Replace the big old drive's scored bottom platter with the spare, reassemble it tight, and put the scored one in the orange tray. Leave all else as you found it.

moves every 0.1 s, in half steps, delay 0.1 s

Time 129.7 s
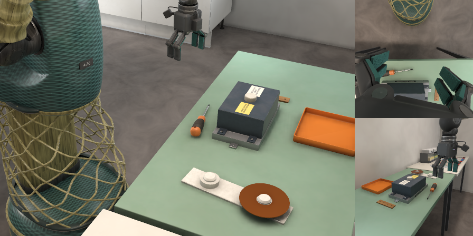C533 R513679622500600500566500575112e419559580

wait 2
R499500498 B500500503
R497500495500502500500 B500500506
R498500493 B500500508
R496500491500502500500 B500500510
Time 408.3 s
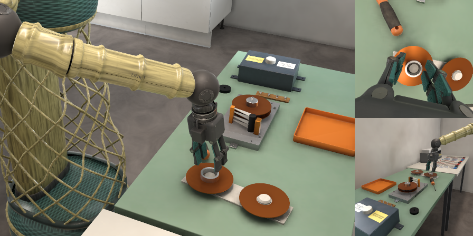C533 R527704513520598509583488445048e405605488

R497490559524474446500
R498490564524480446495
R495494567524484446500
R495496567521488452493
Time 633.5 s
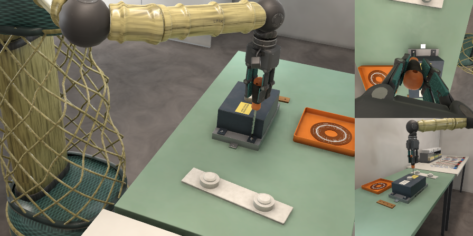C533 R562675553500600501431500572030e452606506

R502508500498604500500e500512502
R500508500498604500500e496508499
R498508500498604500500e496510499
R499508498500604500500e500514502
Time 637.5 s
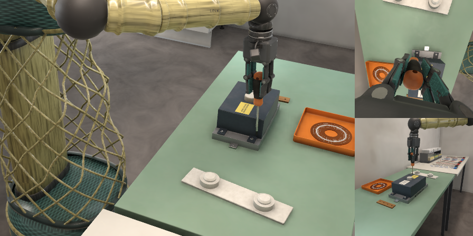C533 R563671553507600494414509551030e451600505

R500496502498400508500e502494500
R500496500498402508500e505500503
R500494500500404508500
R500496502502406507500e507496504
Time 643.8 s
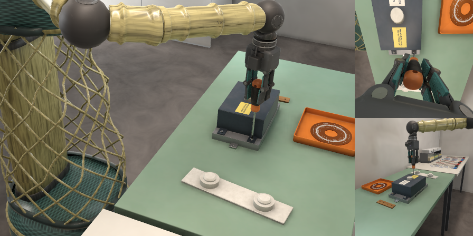C533 R562676552500600500572500430030e452606506

hold
hold
R500498500
R500494500500492500500
R500494500500460500500
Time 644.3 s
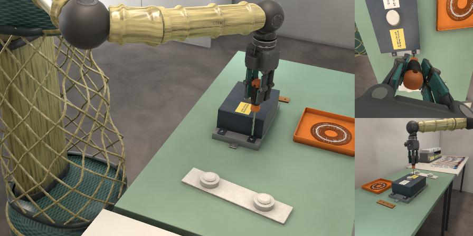C533 R562676552500600500568500427030e452607506

R502496500500426500500e500496500
R502498500500408500500
R502500500500402500500e500496500
R502498500500400500500
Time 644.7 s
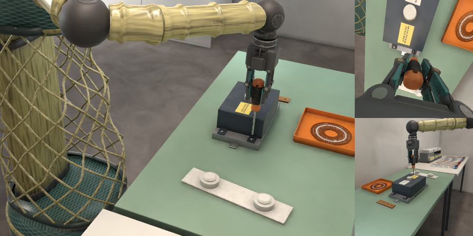C533 R562676552500600500594500466030e452605506

R500500500500400500500e502496500
R500498502500400498500e502500500
R500500502500400500500
R501498502498400500500e502494500
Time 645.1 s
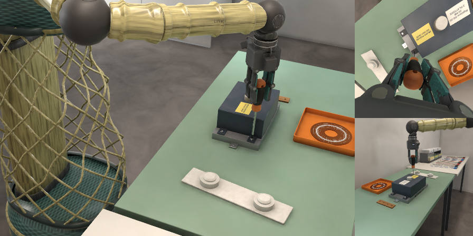C533 R563676552500600500592500540030e452604506

R501500502500400500500
R500500502500400500500e500498500
R501498502500400498500
R500500502500400500500e500498500
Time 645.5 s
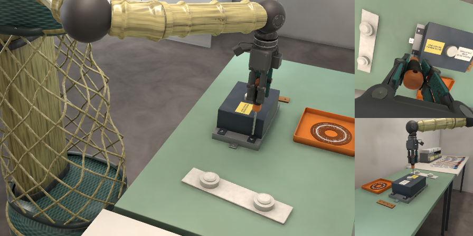C533 R563676552500600500539500592030e453603506

R501498502500400500500
R501500502500400500500e500496500
R499498504500398498500e502502500
R497500503500400498500
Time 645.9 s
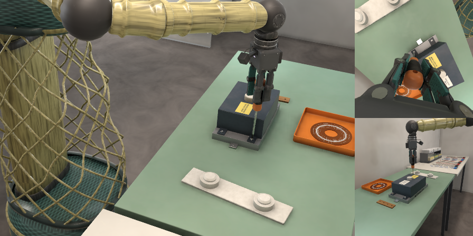C533 R563676553500600500464500593030e453601506

R498500501500400500500e502498500
R500500502500400500500
R500500502500400500500e502494500
R500498502500400500500e500498500
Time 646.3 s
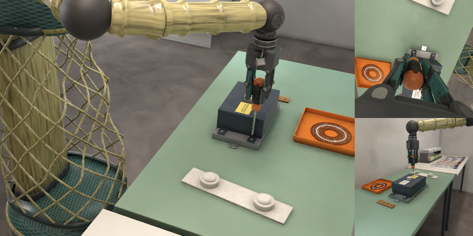C533 R563676553500600500410500543030e453601506

R498498501500400500500e500502500
R498498500500400500500
R498500500500400500500e500496500
R500500500500404500500
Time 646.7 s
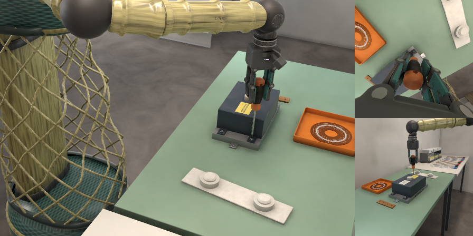C533 R562676553500600500405500469030e453600506

R500502502500430498500e502502500
R500506502500466498500
R500506502500504500500
R500504500500536500500
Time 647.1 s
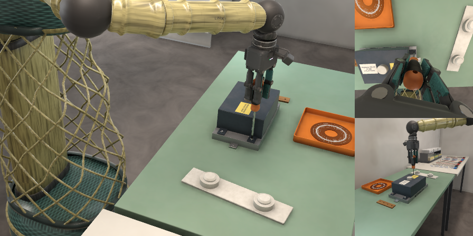C533 R562676553500600500433500426030e453600506

R502504500500568500500e498508500
R502504500500592500500
R502504500500602500500e498506500
R500504500500604500500e498510500
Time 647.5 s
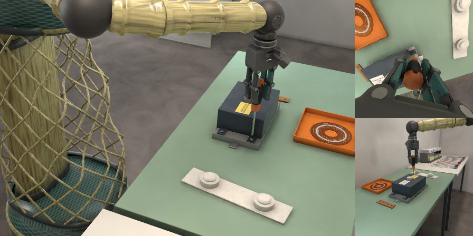C533 R562676553500600500407500463030e453600506

R500504500500604500500
R500504500500604500500e498504500
R502504500500604500500e501512502
R502504500500604500500
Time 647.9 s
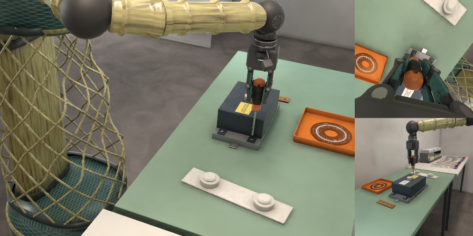C533 R563676553500600500407500538030e453601506

R500504500502604500500e500506500
R500504500500604500500e498512500
R500504500500604500500
R500504500502604500500e496510499
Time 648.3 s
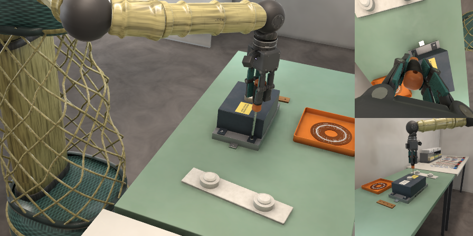C533 R563676553500600500460501592030e453602506

R500504500502606500500
R498504500502604500500e498510500
R498504500502604500500
R500504500502604500500e496508499
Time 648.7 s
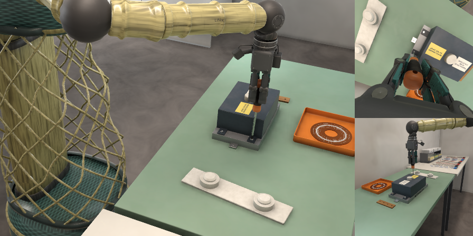C533 R563677552500600500535500594030e453603506

R500504502502604500500e500516502
R500504502502604500500
R498504501502604500500e498510500
R498504500502604500500
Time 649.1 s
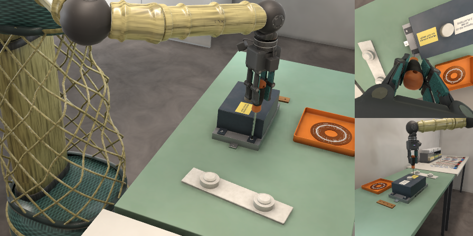C533 R563677552500600499591500542030e453604506

R498504501500604500500e496512499
R500504500500604500500
R500504502500602500500e494510499
R498504500502598500500
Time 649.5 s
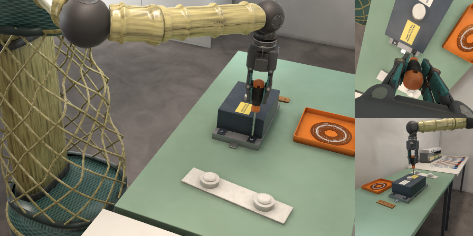C533 R562677552500600500594500467030e452606506

R498504500500564500500e496510499
R500504500500526500500
hold
hold
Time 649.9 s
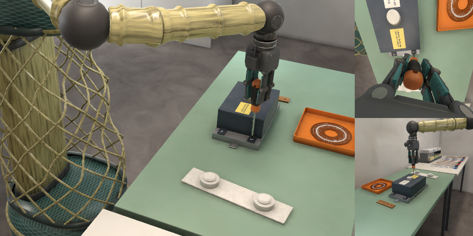C533 R562677552500600500569500428030e452607506

R500498502
R500494500500494500500
R500494500500462500500
R500498500500428500500e500496500
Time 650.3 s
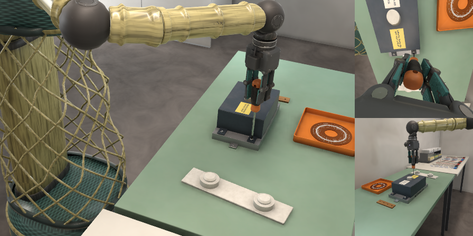C533 R562676552500600500570500429030e452607506

R500498502500408500500
R502500500500402500500e500498500
R502498500500400500500
R500500500500400500500e502498500
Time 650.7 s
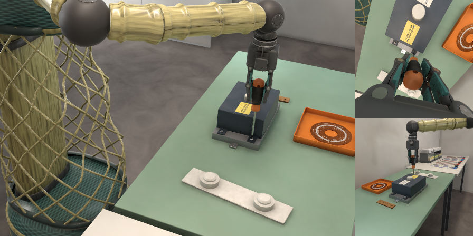C533 R562676552500600500599500484030e452605506

R502498500500400500500
R500500502500400500500e502494500
R501498502500400500500e500496500
R500500502500400500500e500500500
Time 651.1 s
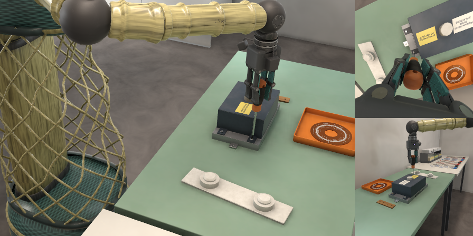C533 R563676552500600500582500557030e452604506

R500498502498400500500
R500498502498400500500e502494500
R501498504500400500500
R501500504500400500500e500496500
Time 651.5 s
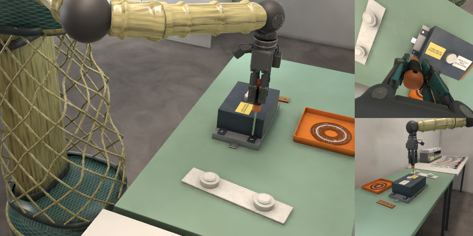C533 R563676552500600500520500598030e453603506

R500498502500400500500
R500498502500400500500e500500500
R500498502500400500500
R498502501500400500500e500500500
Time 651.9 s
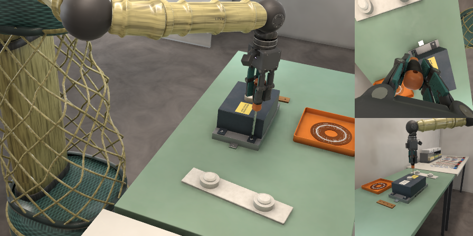C533 R563676553500600500447500585030e453602506

R500498502500400500500
R498500501500400500500e497496497
R500498502500400500500
R498500500500400500500e500500500
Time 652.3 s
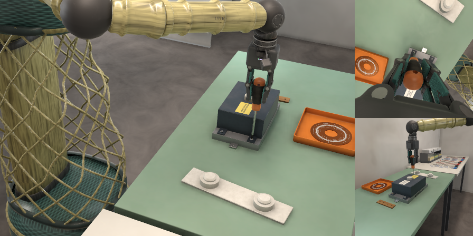C533 R563676553500600500403500525030e453601506

R500498500500398500500
R498500501500398500500e500500500
R500498502500404500500
R500502500500432500500e500500500
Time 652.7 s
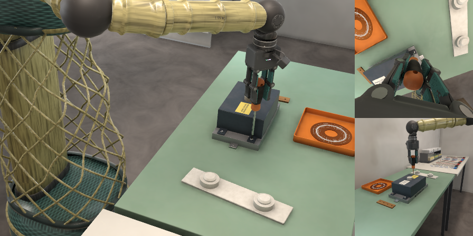C533 R562676553500600500413500451030e453600506

R500506500500466498500
R500506500500504498500
R500504502500536500500e498506500
R501504502500568500500
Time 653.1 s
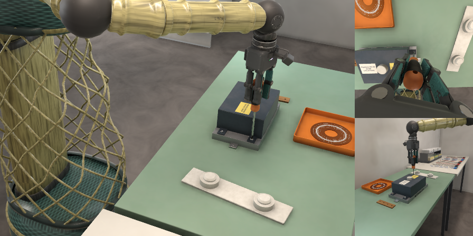C533 R562677553500600500430500428030e453600506

R501504502500590500500e498506500
R502504500500602500500
R502504500500604500500e496508499
R500504500500604500500
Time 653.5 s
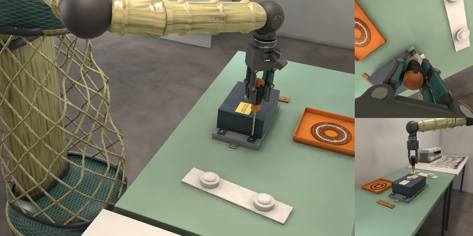C533 R562677553500600500402500481030e453600506

R500504500500602500500e498508500
R500504500500604500500e496512499
R500504500500602500500
R500504500500602500500e498506500
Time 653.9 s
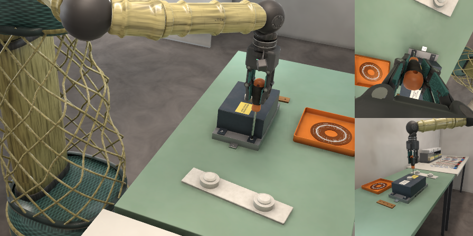C533 R563677553500600500417500555030e453602506

R500504500500604500500e498510500
R500504500502604500500e498510500
R500504498502602500500e501512502
R500504500502604500500
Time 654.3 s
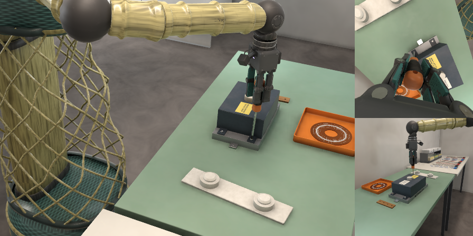C533 R563677553500600500479500598030e453603506

R500504500502604500500e498506500
R500504502500602500500e498510500
R500504502502602500500e496512499
R498504500502604500500e496510499
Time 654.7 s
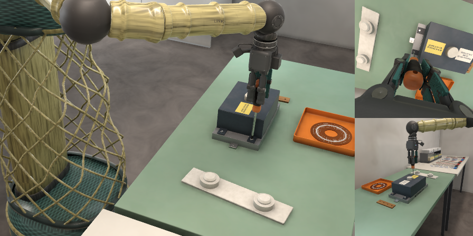C533 R563677552500600499553500585030e453604506

R498504500502604500500e496510499
R498504501502602500500
R500504502502602500500e496508499
R500504500502604500500e500516502
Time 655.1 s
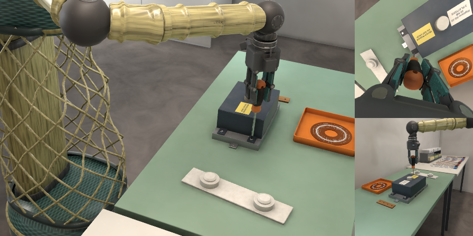C533 R562677552500600500597500524030e452605506

R500504500502604500500
R498504501500602500500e496510499
R498504501500598500500
R498504501500564500500e498508500
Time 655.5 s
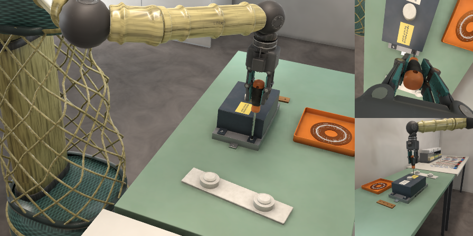C533 R562677552500600500586500450030e452607506

R500504500502526500500
hold
hold
R500498502
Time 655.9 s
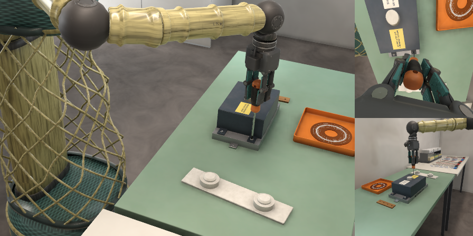C533 R562677552500600500568500427030e452607506

R500494502500492500500
R500494502500460500500e500500500
R500498500500426500500
R500500500500410500500e502496500
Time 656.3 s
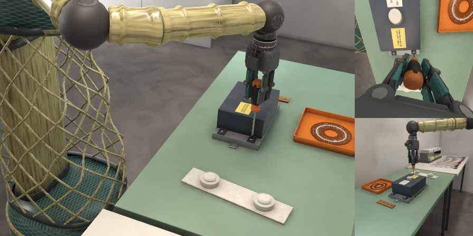C533 R562676552500600500577500436030e452607506

R502498500500408500500
R502500500498408500500e502494500
R502498500498408500500
R500498502500408500500e502494500
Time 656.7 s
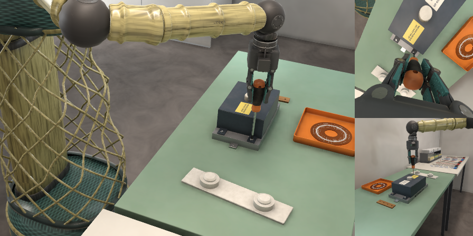C533 R563676552500600500600500500030e452606506

R501498502500408500500e500498500
R500500502500406500500
R500498502498406500500e502494500
R501498502500408500500
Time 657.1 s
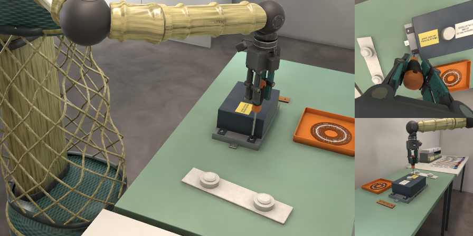C533 R563676552500600500576500565030e453604506

R501500502500408500500e500498500
R501498502500406500500
R500500502500408500500e500498500
R500498502500408498500
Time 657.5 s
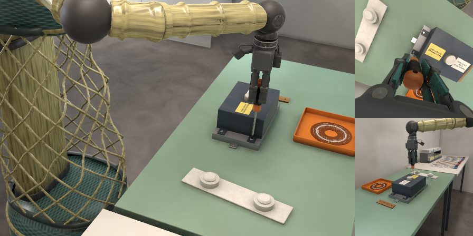C533 R563676553500600500516500599030e453603506

R500500502499406498500e500500500
R500498502498406500500
R500500502500412500500e502498500
R500502502500438500500
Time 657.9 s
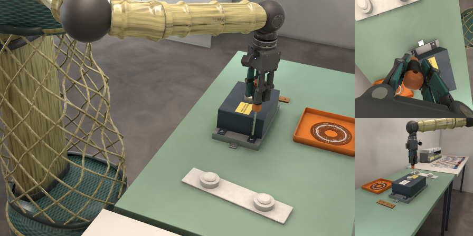C533 R563676553500600500448500585030e453602506

R500508502500472500500
R500504500500508500500
R500504500500540500500e498506500
R500504500500566500500
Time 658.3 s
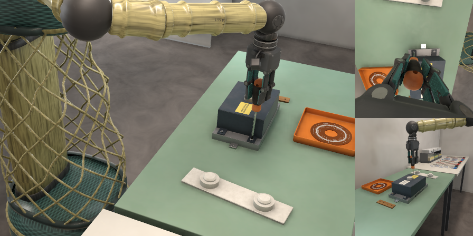C533 R563677553500600500429500570030e453602506

R500504500500584500500e498508500
R500504500500592500500
R500504500500592500500e496510499
R500504500502592500500
